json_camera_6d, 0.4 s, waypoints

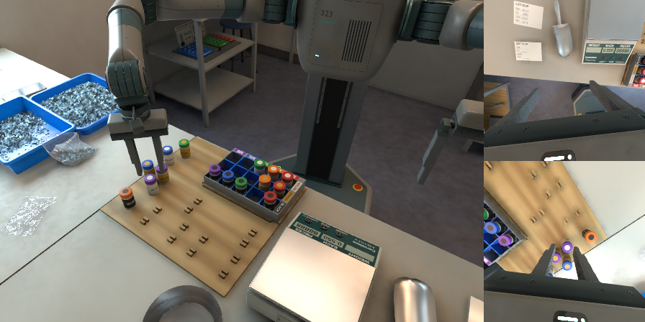R -239 20 860, 1 75 67, -99 12 -12, 46. L 420 47 625, 0 74 67, -93 -24 27, 128. Base. Camera 689, 0 -75 -67
{"right": {"position": [-0.239, 0.020, 0.860], "rotation": [0.169, 0.656, -0.735, -0.986, 0.118, -0.122], "gripper": 0.046}, "left": {"position": [0.420, 0.047, 0.625], "rotation": [-0.363, 0.623, -0.693, -0.932, -0.242, 0.271], "gripper": 0.128}, "base": [0.000, 0.000, 0.000]}

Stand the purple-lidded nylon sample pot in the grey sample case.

{"right": {"position": [-0.251, 0.027, 0.869], "rotation": [0.167, 0.656, -0.736, -0.986, 0.113, -0.124], "gripper": 0.046}, "left": {"position": [0.420, 0.047, 0.625], "rotation": [-0.363, 0.622, -0.694, -0.932, -0.242, 0.271], "gripper": 0.128}, "base": [0.000, 0.000, 0.000]}
